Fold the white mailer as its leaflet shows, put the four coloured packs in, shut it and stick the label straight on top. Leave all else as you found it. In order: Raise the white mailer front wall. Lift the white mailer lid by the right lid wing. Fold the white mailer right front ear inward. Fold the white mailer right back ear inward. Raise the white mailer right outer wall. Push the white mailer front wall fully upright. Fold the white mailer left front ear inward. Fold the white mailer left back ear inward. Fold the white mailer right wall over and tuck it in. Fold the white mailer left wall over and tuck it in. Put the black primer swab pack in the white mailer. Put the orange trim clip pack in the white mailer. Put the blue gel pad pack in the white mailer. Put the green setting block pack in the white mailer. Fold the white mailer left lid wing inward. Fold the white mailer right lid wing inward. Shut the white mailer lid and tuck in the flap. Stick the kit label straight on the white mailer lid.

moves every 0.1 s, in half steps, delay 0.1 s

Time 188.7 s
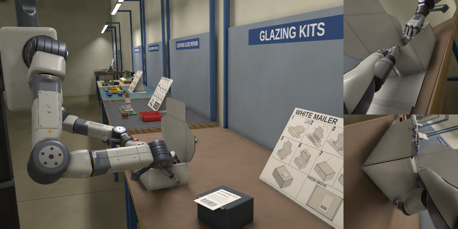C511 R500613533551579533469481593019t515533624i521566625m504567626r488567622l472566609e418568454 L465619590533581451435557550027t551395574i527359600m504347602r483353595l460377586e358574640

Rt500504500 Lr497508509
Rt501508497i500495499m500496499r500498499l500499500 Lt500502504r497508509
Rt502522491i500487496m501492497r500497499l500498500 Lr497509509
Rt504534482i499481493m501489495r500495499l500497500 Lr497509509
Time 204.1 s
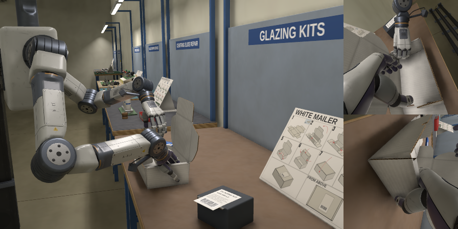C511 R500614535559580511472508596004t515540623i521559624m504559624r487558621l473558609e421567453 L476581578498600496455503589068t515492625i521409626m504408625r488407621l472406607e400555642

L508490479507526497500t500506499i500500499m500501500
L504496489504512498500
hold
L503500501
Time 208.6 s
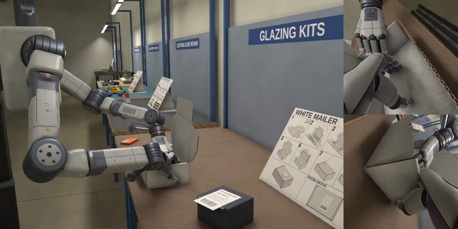C511 R499614536554578531479477595008t511532624i522554622m504557624r488559622l473563610e417567453 L484616562501600499474501596074t515499624i521410625m504410625r488408621l472407607e412553624

Rt504510498i499504502m501500501
R505544491r500498499l500498499
Rr500497499
Rt504509498
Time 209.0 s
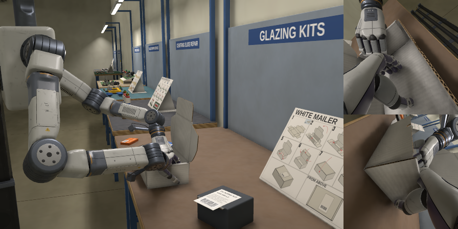C511 R499614536553579531479477595011t512532625i521559625m504557625r488558623l472562610e417567453 L484616562501600499474501596074t515499624i521410625m504410625r488408621l472407607e412553624

Rt504508498r500498499l500499500
Rt504507498i500501500r500497499
Rm500501500
Rt503505499i500502500m500502500r500499499l500500499
Rt503501499i500504500m500505500r500503499l500503500
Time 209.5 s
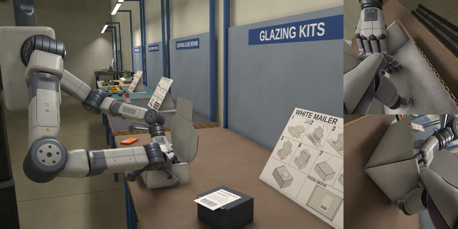C511 R499614536553579531479477595012t512532624i521560625m504557625r487558622l473562609e417567453 L484616562501600499474501596074t515499624i521410625m504410625r488408621l472407607e412553624

Rt503496500i500506501m500508501r500508500
Rt503495500m500508501r500508500l500506500
Rt503495500
Rt501498500
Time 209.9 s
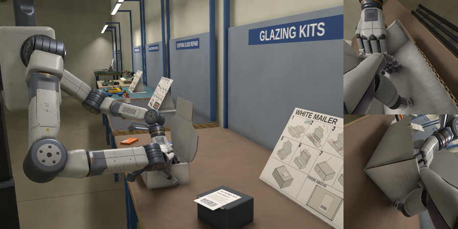C511 R499614536553579531479476595023t514528624i521566626m504566626r487566622l473567609e417567453 L484616562501600499474501596074t515499624i521410625m504410625r488408621l472407607e412553624

hold
hold
R505536491500498496500
R503528492492496493500
R502520495487496491500
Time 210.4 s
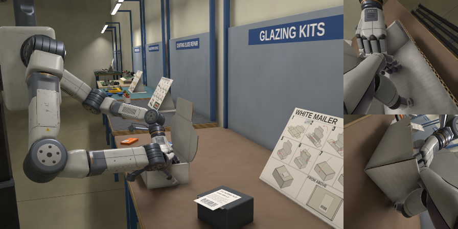C511 R499615536552580530480478595025t515527624i521566626m504567626r487567622l473569609e417567453 L484616562501600499474501596074t515499624i521410625m504410625r488408621l472407607e412553624

R499512498484494490500
R496504500481496489500
R496496502481496489500
R501494502487498491500
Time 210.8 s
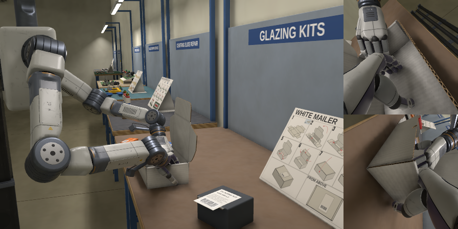C511 R498614534554582520478491597025t515527624i521566626m504567626r487567622l473569609e419566451 L484616561501600499474501597074t516500624i521411625m504412625r488408621l472407607e412553625

hold
R505504502m500500499
R505506502500500500500
Rm499500499
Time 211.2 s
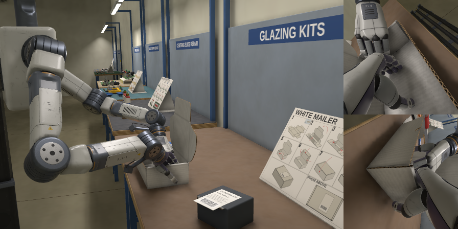C511 R498613535557581515477498597024t515527624i521566626m504566625r487567622l473569609e419565451 L484616561501600499474501597074t516500624i521411625m504412625r488408621l472407607e412553625

Rt500501500i500498500m499500500r500498500l500499500
R503508501496502500500t500503499i500497499l500497500
R500514500490506498500t501510498i500494498m500499500r500496500l500495500
R496518502488506497500t500501500i500499500m501501501
R495518503486506498500t500504499i500497499m501500500r500495500l500495500
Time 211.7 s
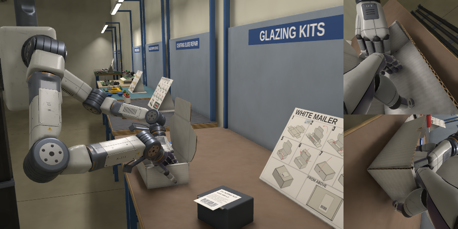C511 R497613534558580512479501598018t515530624i521563625m503564625r487564622l473566609e418566452 L484616561501600499474501597074t516500624i521411625m504412625r488408621l472407607e412553625

R497516504488506499500t499500501i500498501m501497501r500495500l500496500
Ri500496501m500496501r500495500l500495500
R504510503t500501501i500497501m500497501r500494500l500495500
R505512502t500502500i501500500m500501500r500497500
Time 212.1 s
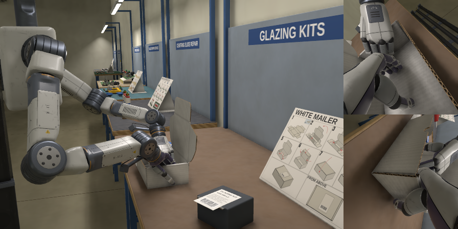C511 R496615534560580504483507598012t515533624i520559625m504559625r487559622l473561609e415568454 L484616562501600499474501597074t516500624i521411625m504412625r488408621l472407607e412553625

Rt501510497i500498498m500500499r501497499 L500520504e500500504
Rt502517494i500494497m500498498 L502488504e508482521
Rt502516494i500493497r501497499 L501446506e509470538
R504510498t502516494i500493498m500496499r500496499l500499500 L494406510t499500500m500499500l501502501e506462550
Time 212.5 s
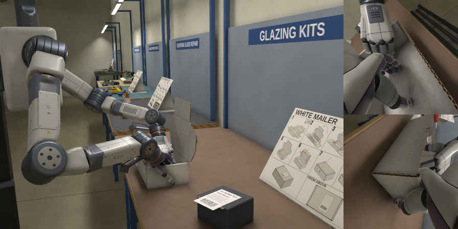C511 R496615534560580505482507598007t515536623i520557624m504558624r487557622l473557609e415568454 L484616562500600500474500597073t516497624i521409625m504410625r488408621l472407607e413551627

L486394522498496501500e497462559
Rr500496498 L484400532496488502500
Rr501495498 L489424538494478505500l500499500
L493454541492470506500
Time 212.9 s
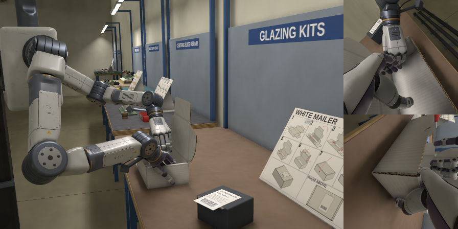C511 R496615534560580505482508598005t515536623i520556624m504557624r487556622l473557609e415568454 L482595566500600499470501595073t515497624i521409625m504409625r488408621l473409608e412544639

L494478543490466507500
L495492542490464507500e460518532
L497498541490462507500e459520526
L498500538490464507500
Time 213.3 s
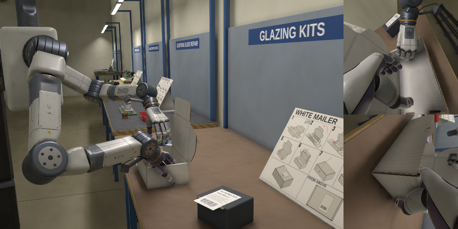C511 R496615535560580505482508598005t515536623i520556624m504557624r488556622l473556609e415568454 L480587575497600492448506585073t515497624i521409625m504409625r488408621l473407608e405544648

L499498540489464505500
L498500538489464505500
L496500539490464507500
L496500539490464507500
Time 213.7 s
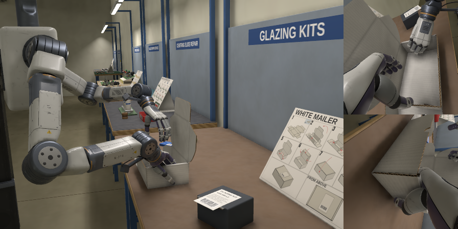C511 R496615535560580505482508598005t515536623i520556624m504557624r488556622l473556609e415568454 L479587583496598483427509567073t515497624i521409625m504409625r488408621l473407608e397547654

L497498537492464506500
L497498535491464504500
Rt501516494r500497499 L498498538489464505500
L496498539490464507500
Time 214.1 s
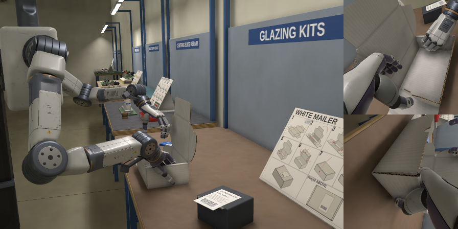C511 R496615535560580505482508598005t515536623i520556624m504557624r488556622l473556609e415568454 L478586590498597475411509545073t515497624i521409625m504409625r488408621l473407608e389549657

L497498537490464507500
L496500537492464506500
L496498537491464504500
L496498539489464505500
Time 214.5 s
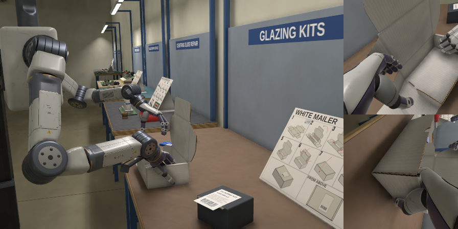C511 R496615535560580505482508598005t515536623i520556624m504557624r487556622l473556609e415568454 L477585598501595468402507518073t515497624i521409625m504409625r488408621l473407608e382551660

L496500539490464507500
L496500539492464506500
L498514543492466506500
L502536546492468506500
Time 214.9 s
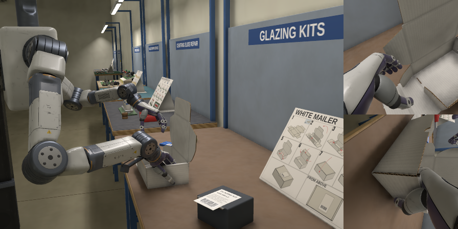C511 R496615535560580505482508598005t515536623i520556624m504557624r487556622l473556609e415568454 L477584606507592462400504491073t515497624i521409625m504409625r488408621l473407608e376554660

L505560539493476503500
L508574527
L507560514e495508494
L505530506
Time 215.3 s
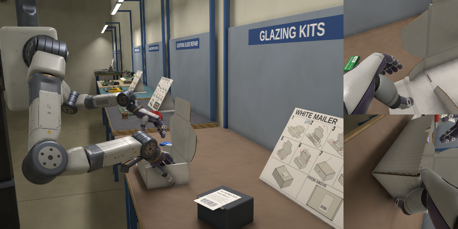C511 R496615535560580505482508598005t515536623i520556624m504557624r487556622l473556609e415568454 L477595614511590459403500474073t515497624i521409625m504409625r488408621l473407608e371558658

hold
hold
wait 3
L499500498
L497498499
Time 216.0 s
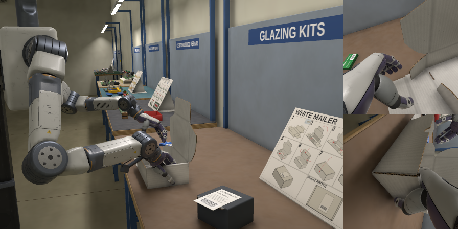C511 R496615535560580505482508598005t515536623i520556624m504557624r487556622l473556609e415568454 L478598615511591459403501475073t515497624i521409625m504409625r488408621l473407608e371558658

hold
hold
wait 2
Lt500503500i499497500m500508498r500503500
Lt500507500i497492500m501531487r499519495l501512503
